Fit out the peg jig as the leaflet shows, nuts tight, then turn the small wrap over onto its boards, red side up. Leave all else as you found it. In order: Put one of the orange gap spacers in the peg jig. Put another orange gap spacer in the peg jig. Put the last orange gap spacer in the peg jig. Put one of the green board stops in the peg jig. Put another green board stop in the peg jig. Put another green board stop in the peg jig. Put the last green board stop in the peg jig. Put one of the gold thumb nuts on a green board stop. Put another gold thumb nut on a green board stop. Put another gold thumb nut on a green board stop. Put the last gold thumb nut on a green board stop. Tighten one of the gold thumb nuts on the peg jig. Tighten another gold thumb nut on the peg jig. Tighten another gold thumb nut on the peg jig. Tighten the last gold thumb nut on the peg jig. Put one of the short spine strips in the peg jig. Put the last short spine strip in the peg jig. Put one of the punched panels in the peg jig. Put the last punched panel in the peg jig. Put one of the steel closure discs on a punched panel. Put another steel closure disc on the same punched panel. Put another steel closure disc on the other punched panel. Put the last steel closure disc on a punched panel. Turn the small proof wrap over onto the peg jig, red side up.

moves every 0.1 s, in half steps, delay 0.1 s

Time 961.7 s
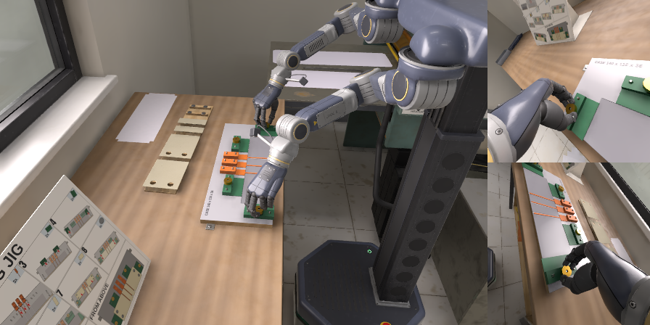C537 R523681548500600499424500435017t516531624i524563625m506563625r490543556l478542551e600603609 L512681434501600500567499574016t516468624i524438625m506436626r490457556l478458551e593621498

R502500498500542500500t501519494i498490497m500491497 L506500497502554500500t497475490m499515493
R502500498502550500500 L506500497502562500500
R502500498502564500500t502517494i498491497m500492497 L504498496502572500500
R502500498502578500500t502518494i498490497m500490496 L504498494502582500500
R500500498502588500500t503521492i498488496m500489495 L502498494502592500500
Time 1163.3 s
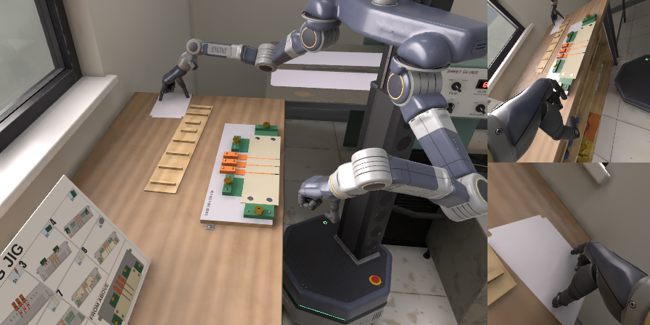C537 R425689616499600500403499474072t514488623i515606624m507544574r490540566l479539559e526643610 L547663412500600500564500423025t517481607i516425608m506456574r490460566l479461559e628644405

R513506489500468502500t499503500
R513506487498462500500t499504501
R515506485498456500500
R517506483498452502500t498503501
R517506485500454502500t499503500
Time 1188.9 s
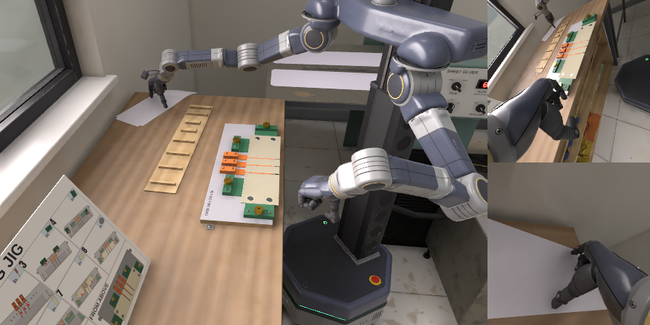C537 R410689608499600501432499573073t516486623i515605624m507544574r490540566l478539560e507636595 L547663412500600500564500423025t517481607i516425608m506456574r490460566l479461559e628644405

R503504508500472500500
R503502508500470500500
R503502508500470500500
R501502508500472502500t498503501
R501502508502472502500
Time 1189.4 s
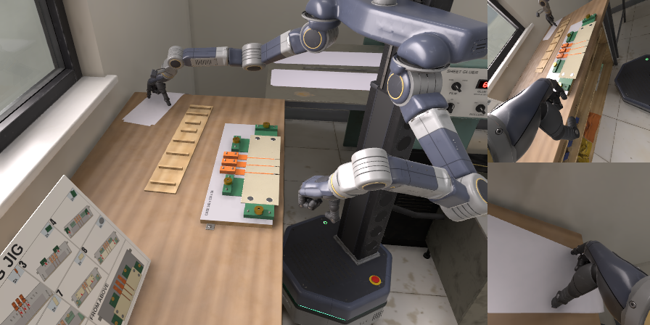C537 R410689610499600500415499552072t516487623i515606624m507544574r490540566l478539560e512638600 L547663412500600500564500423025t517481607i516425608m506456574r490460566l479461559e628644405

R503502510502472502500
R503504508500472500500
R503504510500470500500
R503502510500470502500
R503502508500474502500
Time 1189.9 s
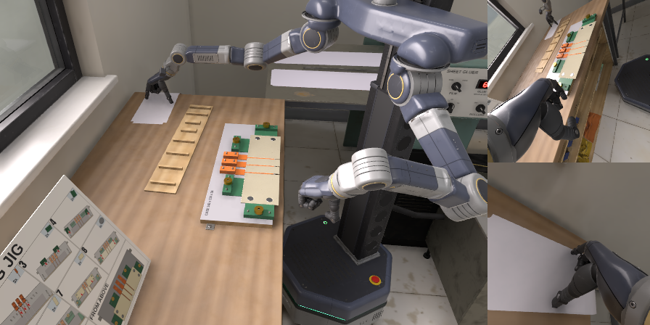C537 R409689612499600500404499528072t515488623i515606624m507544574r490540566l478539560e513638602 L547663412500600500564500423025t517481607i516425608m506456574r490460566l479461559e628644405

R502502506500476502500
R502504506500480502500
R502504504502486502500
R504504504502492500500
hold
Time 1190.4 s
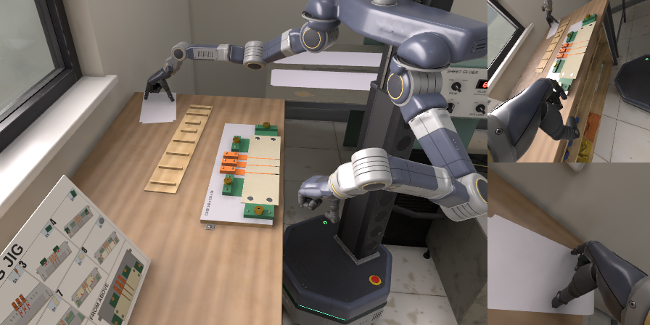C537 R409689613499600500400499508072t515488623i515606624m507544574r490540566l478539560e513637603 L547663412500600500564500423025t517481607i516425608m506456574r490460566l479461559e628644405

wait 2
Rt498503501
R502504500500498502500
R504504496500496502500
R504504494500492500500
R505504492500488500500
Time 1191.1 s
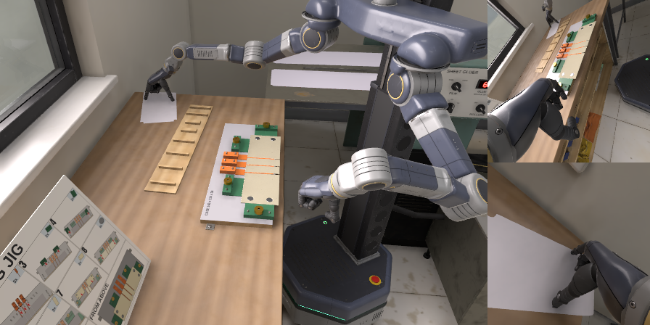C537 R409689613499600500400499506072t514488623i515606624m507544574r490540566l478539560e513637603 L547663412500600500564500423025t517481607i516425608m506456574r490460566l479461559e628644405

R505504490500488502500t500502500
R505504490500490502500
Rt502501500
R502504496500496500500
Rt503501500
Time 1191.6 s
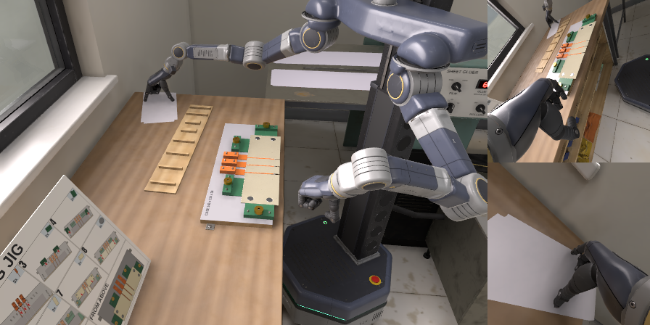C537 R410689611499600500400499497070t512489623i515606624m507544574r490540566l478539560e513637602 L547663412500600500564500423025t517481607i516425608m506456574r490460566l479461559e628644405

Rt504500500
Ri501500500
Rt503498499
Rt502496498
Rt501495498
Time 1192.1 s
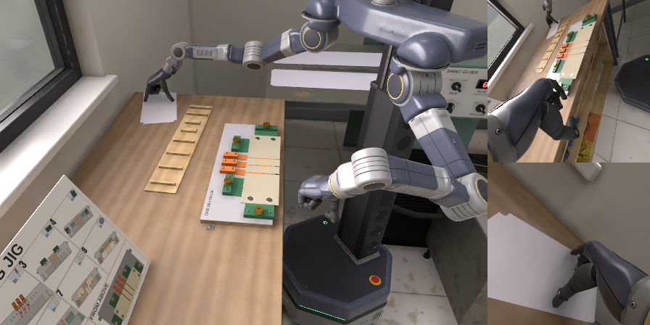C537 R410689610499600500400499496071t515488622i515604624m507544574r490540566l478539560e513637602 L547663412500600500564500423025t517481607i516425608m506456574r490460566l479461559e628644405

Ri501502499
Rt499501501
Rt499503502
Ri501503499
Rt499503502
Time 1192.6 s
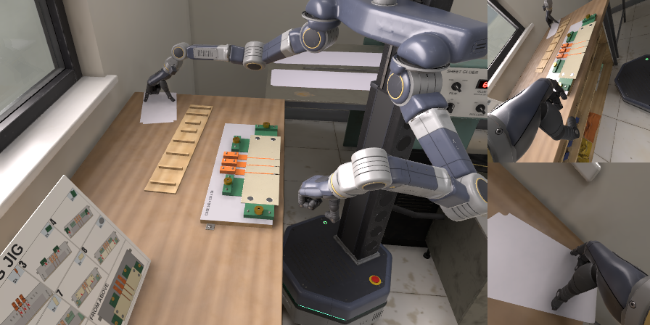C537 R409689610498600500400498496073t516485621i515604624m507544574r490540566l478539560e513638602 L547663412500600500564500423025t517481607i516425608m506456574r490460566l479461559e628644405

R504504500500500496500i500504499
R504506498500498494500t499504502
R502506494500492496500
R505506492498488498500t500504501
R504506494500488500500
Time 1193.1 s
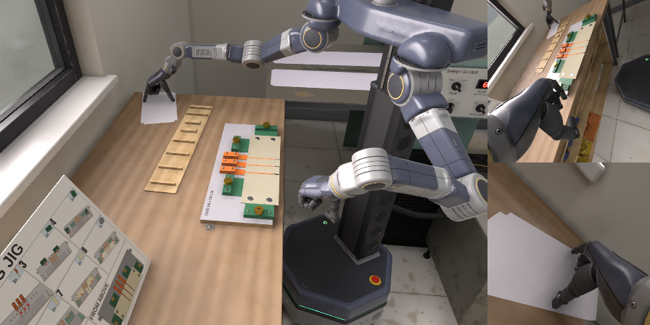C537 R410690609501600500400501493074t515487623i515608623m507544574r490540566l478539560e512636601 L547663412500600500564500423025t517481607i516425608m506456574r490460566l479461559e628644405

R504504494500490500500i500499501
R504504494500492500500
R504506496500494500500i501497501
R504506498t501502500
Rt501502500
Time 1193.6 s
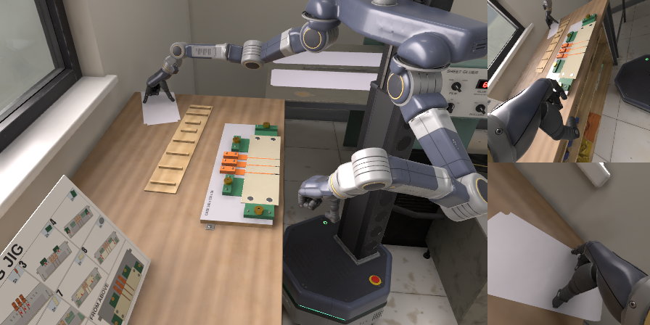C537 R410689608500600500401500485072t515488623i515607623m507544574r490540566l478539560e511636601 L547663412500600500564500423025t517481607i516425608m506456574r490460566l479461559e628644405

R504506500t501501500i501498501
Rt500499499
Rt500496498
Rt499495498
Rt500498500
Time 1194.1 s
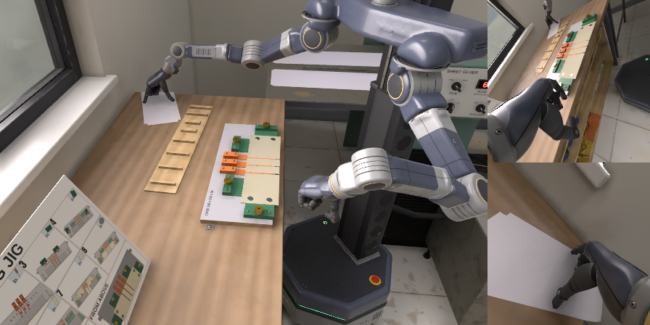C537 R410690608500600500401500485073t515487621i515607623m507544574r490540566l478539560e512636601 L547663412500600500564500423025t517481607i516425608m506456574r490460566l479461559e628644405

Rt500501502
R504504500i501497501
R504498500t500502501
R504490498i501496501e497488508
R504482500t500502501i501497501e499488508
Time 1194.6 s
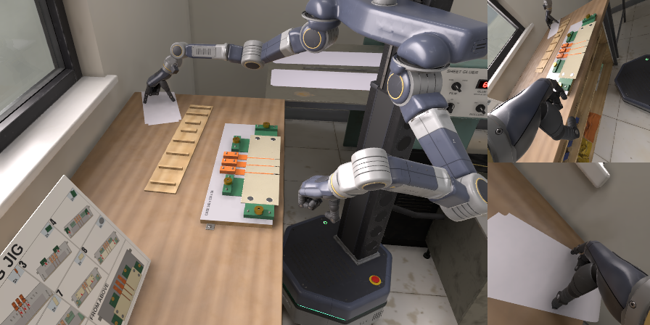C537 R410689608501600500401501485073t515487622i516605624m507544574r490540566l478539560e511636601 L547663412500600500564500423025t517481607i516425608m506456574r490460566l479461559e628644405

R502476502i500500501e498490506
R504474500i499502499
R502474498
hold
R502494500
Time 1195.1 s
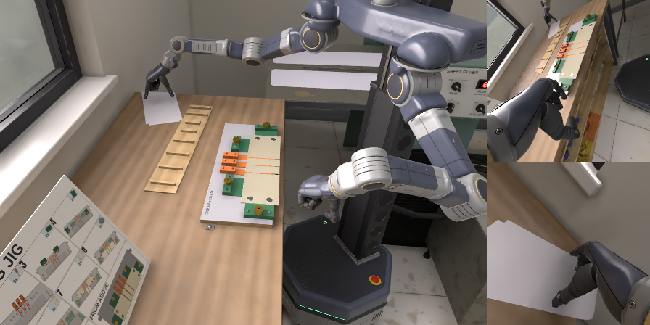C537 R410683608501600500401501485069t515488623i515601625m507544574r490540566l478539560e512634604 L547663412500600500564500423025t517481607i516425608m506456574r490460566l479461559e628644405

hold
R502498500
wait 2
R509498513499502508500t500505501i500495500
R514496525499502518500t500511501i500489500
R517496532496504522500t500513501
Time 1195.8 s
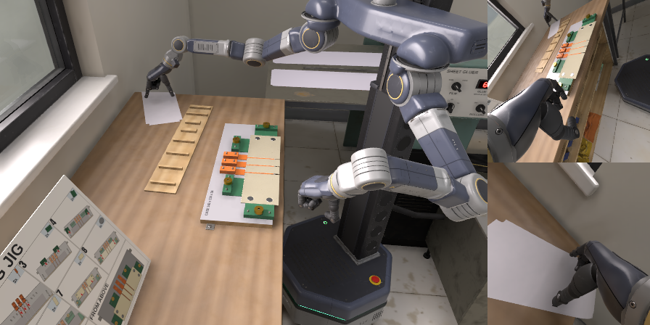C537 R411683611495600500401495486061t515493624i515595627m507544574r490540566l478539560e516637606 L547663412500600500564500423025t517481607i516425608m506456574r490460566l479461559e628644405

R517494532496504524500t500511498
R517494534498504524500t500510493i500493489
R517496534498504524500t500512485i500489482
R517496532498504524500t501511485i501490484
R517496532498504524500t501510489i501493491
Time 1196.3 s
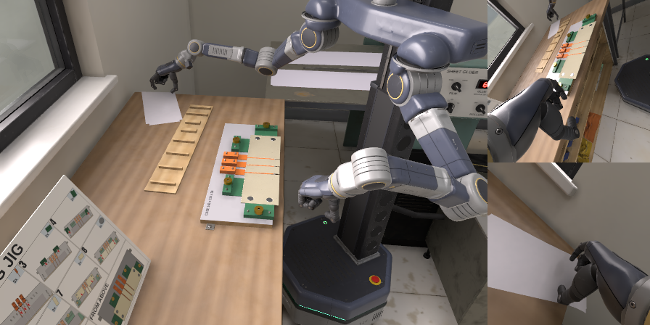C537 R414682619474597498404474490035t515511615i515579613m507544574r490540566l478539560e526646608 L547663412500600500564500423025t517481607i516425608m506456574r490460566l479461559e628644405

R517496534498502522500t500503497i500499499r500500499l501500499
R517496534498502522500t500501498i500499499l501500500
R517498534496504524500t500502498i500499499
R517500532496504524500t501505498i501496498m499500499l500500499
R516504529498504522500t500502499i500499500m499500501l499500500
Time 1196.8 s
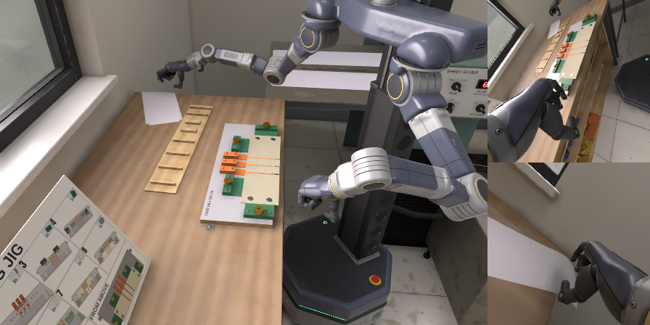C537 R418681629453588497412453494027t516518607i516576607m507544574r490540566l479539560e535654606 L547663412500600500564500423025t517481607i516425608m506456574r490460566l479461559e628644405

R512510525499504518500t500501500i500498500m499500500l500500499
R509516515499502510500t500499500i500501501m500500501r500500501l500500501
R504520502
R502514500
hold
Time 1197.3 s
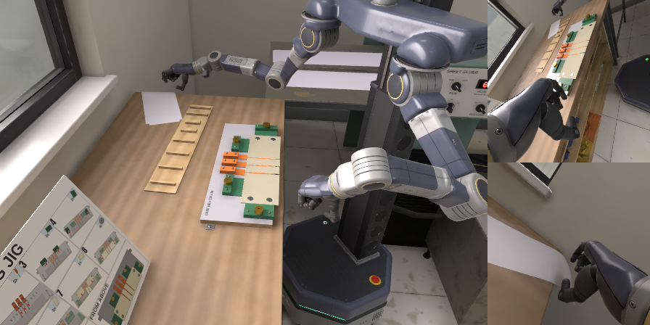C537 R419685633444583497417444496025t516519606i517574608m506544574r490540566l478539560e538658603 L547663412500600500564500423025t517481607i516425608m506456574r490460566l479461559e627644405

hold
hold
R502512500
R502528500
R502534498
R500534500
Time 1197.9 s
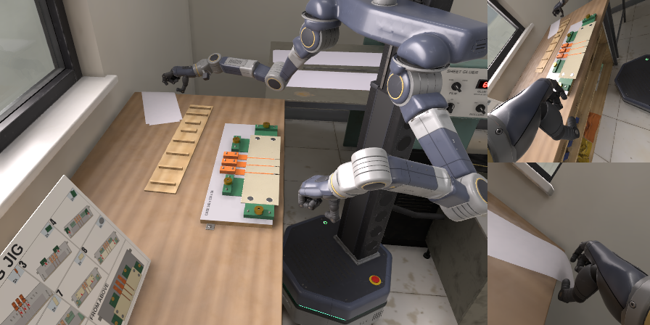C537 R420688633444583497417444496025t516519606i517575608m506544574r490540566l478539560e537659602 L547663412500600500564500423025t517481607i516425608m506456574r490460566l479461559e628644405

R494526502
R488516501
R482508503
R478502502
R478496502
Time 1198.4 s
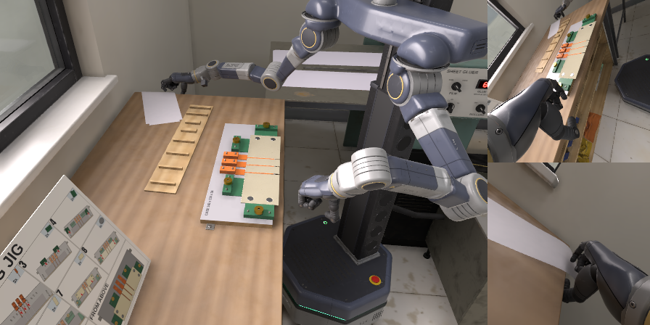C537 R417695633444583497417444496025t516519606i517575608m506544574r490540566l478539560e532657600 L547663412500600500564500423025t517481607i516425608m506456574r490460566l479461559e628644405

R482496503
R490498501
hold
hold
hold
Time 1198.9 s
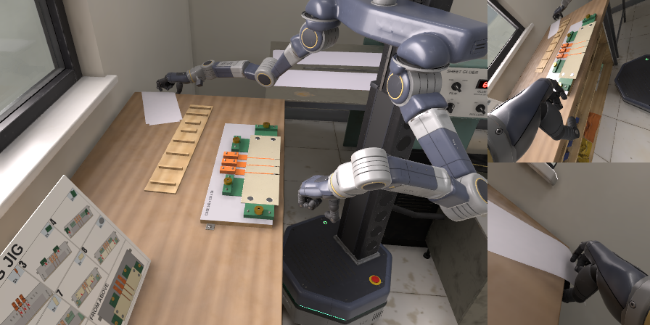C537 R412695634444583497417444496025t516519606i517575608m506544574r490540566l478539560e527654600 L547663412500600500564500423025t517481607i516425608m506456574r490460566l479461559e628644405

hold
R498490500t500504500i500495500
R496482500
R498478500i500495500
R500478500i500495500e507496511
R500476496500500502500t501502500i501495500e509498509
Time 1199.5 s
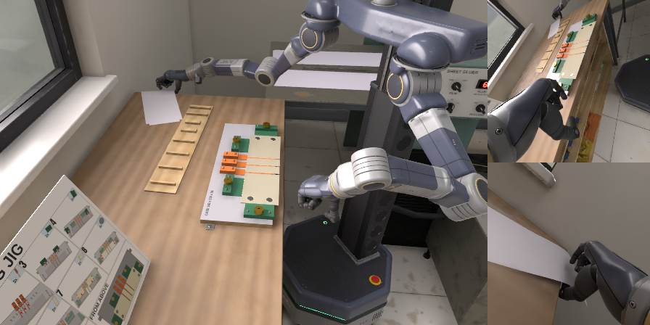C537 R411692634444583497417444496019t516523606i517569608m506544574r490540566l478539560e527653601 L547663412500600500564500423025t517481607i516425608m506456574r490460566l479461559e628644405

R502472494t501503500i501495500
R503466488500500504500t501503500i501495500
R501460482500500506500t500504500i500495500
R501458482500500506500i500495500
R499456482500500506500t500504500i500495500
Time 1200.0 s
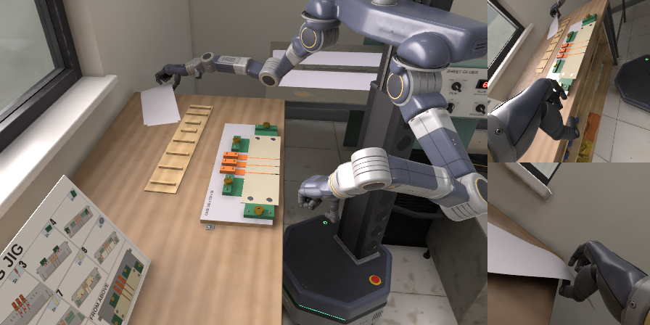C537 R411683631442581497419441496011t517527606i518562608m506543574r490540566l478539560e531655602 L547663412500600500564500423025t517481607i516425608m506456574r490460566l479461559e628644405

R500458480500500504500t500504500i501495500
R501458482500500504500t500504500i501495500
R501458482500500506500t500504500i501495500
R501458482500500506500t500504500i500495500
R501462484500500506500t500504500i500495499e507498509
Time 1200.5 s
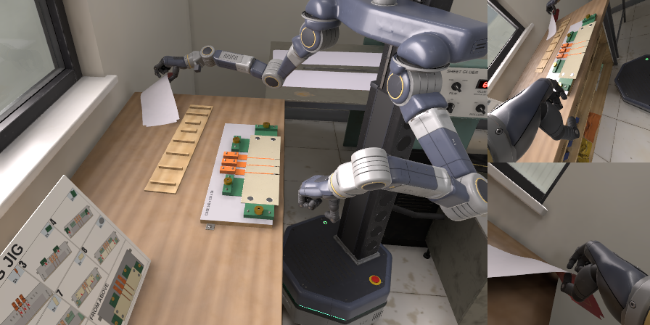C537 R411671625438578497422438496001t517533606i519555608m506543574r490540566l478539560e534656603 L547663412500600500564500423025t517481607i516425608m506456574r490460566l479461559e628644405

R501470488t500504500i500495499
R500480494t500504500i501495499
Rt500504500i501496499
Rt500505500
Rt500505499
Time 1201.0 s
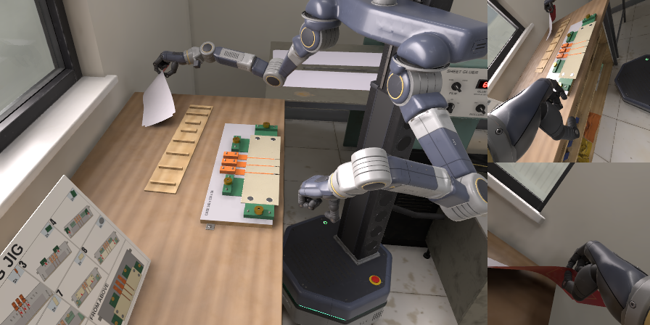C537 R410666623436577497423436496000t517537607i520551609m506543574r490540566l478539560e535656604 L547663412500600500564500423025t517481607i516425608m506456574r490460566l479461559e628644405

Rt501505497i501495496r500500499l501500499
Rt502512492i503487491m500500497r500500497l501500497
Rt503519486i504481484
Rt503521485i504480483m500500497r500500497l501500497
Ri505481484m500500497r500500497l501500497
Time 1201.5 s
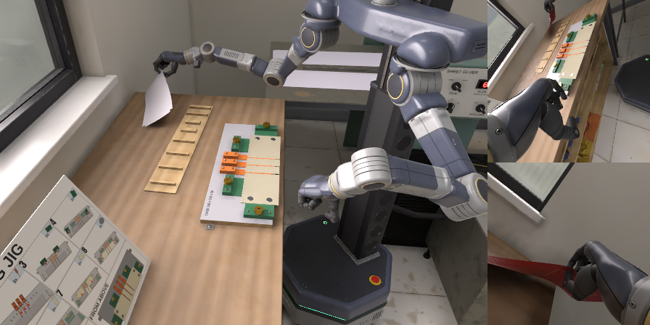C537 R410666623436577497423436496000t517538607i519550608m506544572r490540563l479539557e535656604 L547663412500600500564500423025t517481607i516425608m506456574r490460566l479461559e628644405

Rm500500497r500500497
Rm500500497r500500497l500500498
Rm500500497r500500497l500500498
Rm500500497l500500498
Rm500500497r500501497l500501498
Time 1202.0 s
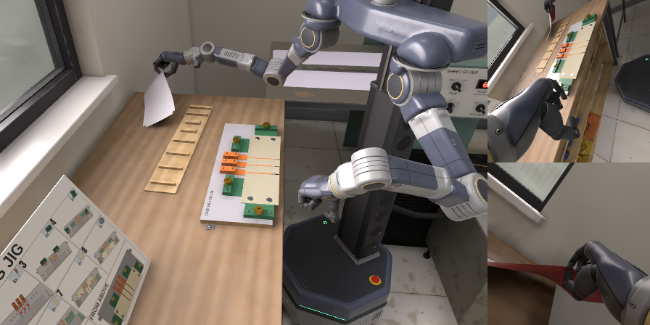C537 R410666623436577497423436497000t517538606i519551608m506544568r490540559l479539554e535656604 L547663412500600500564500423025t517481607i516425608m506456574r490460566l479461559e628644405

Rm500500497
Rm500500497l500501499
Rm500501498r499501499l500501499
Rm500501498
Rr499501499l500501499
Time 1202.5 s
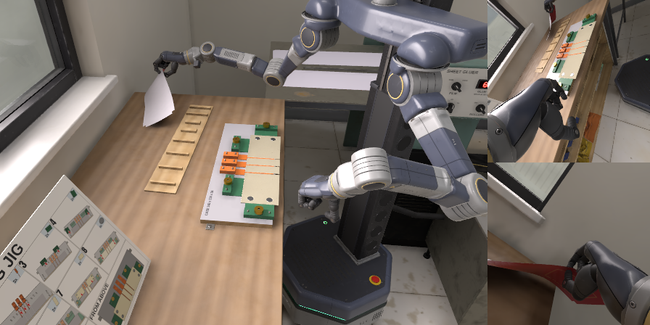C537 R410666623436577497423436496000t517538606i519551608m506544563r490541557l479541552e535656604 L547663412500600500564500423025t517481607i516425608m506456574r490460566l479461559e628644405

Rr500502499l500501499
hold
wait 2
R502478500
R502454500
R504438500
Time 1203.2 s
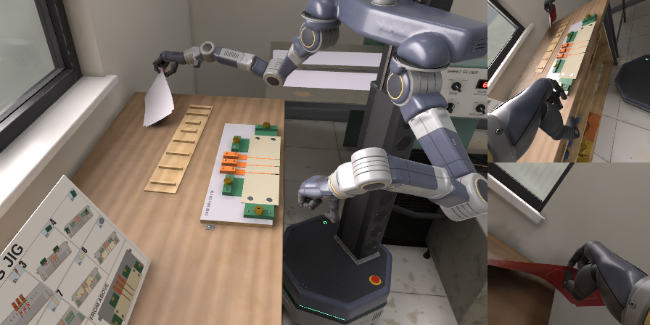C537 R410664623436577497423436497000t517538606i519551608m506545562r490543556l478542551e535655605 L547663412500600500564500423025t517481607i516425608m506456574r490460566l479461559e628644405

R506434497502498500500
R511438487506494500500
R520450474512490501500
R533464459520484500500
R542472447524478500500e527504510
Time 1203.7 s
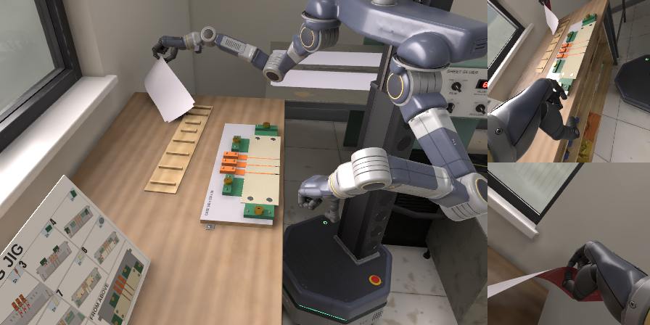C537 R412648620436577498424436490000t517538606i519551608m506545562r490543556l478542551e536652609 L547663412500600500564500423025t517481607i516425608m506456574r490460566l479461559e628644405

R547468442528476500500
R549460440528474498500
R547452440528474498500
R545446439528474498500
R547440442528474498500e502470528
